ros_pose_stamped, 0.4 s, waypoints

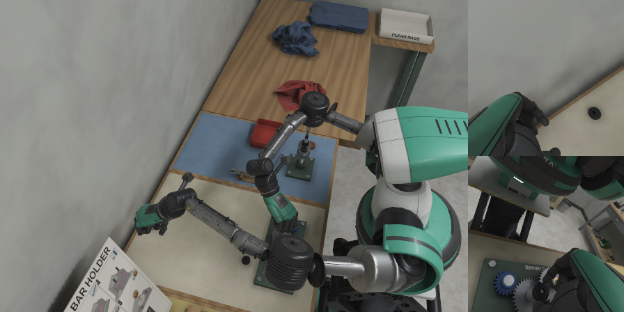R 348 38 76, -1 0 -100, -87 49 1, 17, tips 15 25 124, 15 70 126, 7 44 74, -10 40 66, -22 39 59. L 718 186 102, 1 0 -100, -100 -1 -1, 22, tips 15 -21 124, 15 -73 125, 6 -43 74, -10 -41 65, -21 -39 59. Base. Camera 330 856 1142, 16 -70 -70, -96 -26 4
right_pose: {position: {x: 0.3475, y: 0.0379, z: 0.0764}, orientation: {x: 0.506, y: -0.863, z: -0.003, w: 0.002}}
right_gripper: {position: 0.0169}
right_thumb: {thumb_x: 0.0149, thumb_y: 0.0248, thumb_z: 0.1243}
right_index: {index_x: 0.0148, index_y: 0.0697, index_z: 0.1255}
right_middle: {middle_x: 0.0066, middle_y: 0.0437, middle_z: 0.0736}
right_ring: {ring_x: -0.0099, ring_y: 0.0402, ring_z: 0.0659}
right_little: {little_x: -0.0218, little_y: 0.0392, little_z: 0.0591}
left_pose: {position: {x: 0.7176, y: 0.1857, z: 0.1023}, orientation: {x: -0.709, y: 0.705, z: -0.003, w: 0.003}}
left_gripper: {position: 0.0218}
left_thumb: {thumb_x: 0.0152, thumb_y: -0.0211, thumb_z: 0.1242}
left_index: {index_x: 0.0152, index_y: -0.0725, index_z: 0.1255}
left_middle: {middle_x: 0.0060, middle_y: -0.0434, middle_z: 0.0739}
left_ring: {ring_x: -0.0096, ring_y: -0.0407, ring_z: 0.0655}
left_little: {little_x: -0.0210, little_y: -0.0393, little_z: 0.0593}
base: {forward: 0.0000, left: 0.0000, turn_left: 0.000}

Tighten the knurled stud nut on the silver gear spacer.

right_pose: {position: {x: 0.3484, y: 0.0385, z: 0.0761}, orientation: {x: 0.792, y: -0.610, z: -0.001, w: 0.003}}
right_thumb: {thumb_x: 0.0141, thumb_y: 0.0251, thumb_z: 0.1243}
right_index: {index_x: 0.0146, index_y: 0.0694, index_z: 0.1255}
right_middle: {middle_x: 0.0066, middle_y: 0.0439, middle_z: 0.0738}
right_ring: {ring_x: -0.0100, ring_y: 0.0407, ring_z: 0.0665}
right_little: {little_x: -0.0216, little_y: 0.0392, little_z: 0.0591}
left_pose: {position: {x: 0.7174, y: 0.1859, z: 0.1024}, orientation: {x: -0.709, y: 0.705, z: -0.003, w: 0.003}}
left_gripper: {position: 0.0220}
left_thumb: {thumb_x: 0.0154, thumb_y: -0.0207, thumb_z: 0.1243}
left_index: {index_x: 0.0150, index_y: -0.0721, index_z: 0.1254}
left_middle: {middle_x: 0.0058, middle_y: -0.0438, middle_z: 0.0737}
left_ring: {ring_x: -0.0096, ring_y: -0.0407, ring_z: 0.0648}
left_little: {little_x: -0.0216, little_y: -0.0396, little_z: 0.0592}
